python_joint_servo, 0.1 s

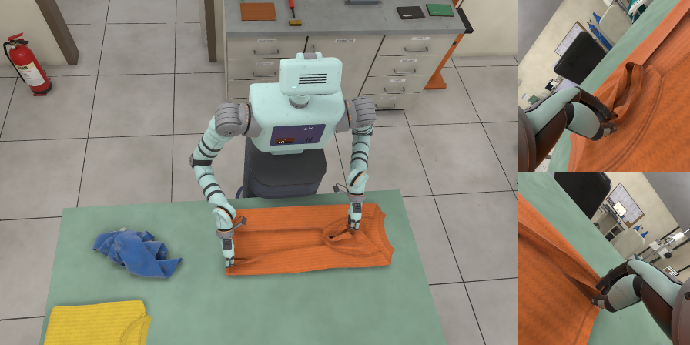R joints -3 25 -9 119 25 -69 41, 427 -267 845, 23 0 -97, 97 -1 23, 10, tips 13 28 105, 18 50 105, 3 51 105. L joints -21 24 -15 137 17 -70 44, 321 239 853, 21 -1 -98, -98 1 -21, 10, tips 13 -28 104, 18 -50 105, 4 -51 105. Torso joints 300. Base. Camera 843 -285 2289, -48 10 -87, 10 99 6
right.servo_j([-0.054, 0.428, -0.164, 2.084, 0.440, -1.211, 0.722])
right.gripper.move(0.010)
right.move_thumb(0.013, 0.028, 0.105)
right.move_index(0.018, 0.050, 0.105)
right.move_middle(0.003, 0.051, 0.105)
left.servo_j([-0.366, 0.424, -0.253, 2.384, 0.300, -1.218, 0.773])
left.gripper.move(0.010)
left.move_thumb(0.013, -0.028, 0.104)
left.move_index(0.018, -0.050, 0.105)
left.move_middle(0.004, -0.051, 0.105)
torso.move(0.300)
base.move(0.000, 0.000, 0.000)

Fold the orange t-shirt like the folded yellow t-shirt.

right.servo_j([-0.004, 0.432, -0.157, 2.075, 0.545, -1.362, 0.756])
right.gripper.move(0.020)
right.move_thumb(0.012, 0.024, 0.105)
right.move_index(0.018, 0.054, 0.105)
right.move_middle(0.003, 0.055, 0.105)
left.servo_j([-0.305, 0.407, -0.238, 2.385, 0.423, -1.397, 0.797])
left.gripper.move(0.021)
left.move_thumb(0.013, -0.023, 0.105)
left.move_index(0.018, -0.055, 0.105)
left.move_middle(0.004, -0.056, 0.105)
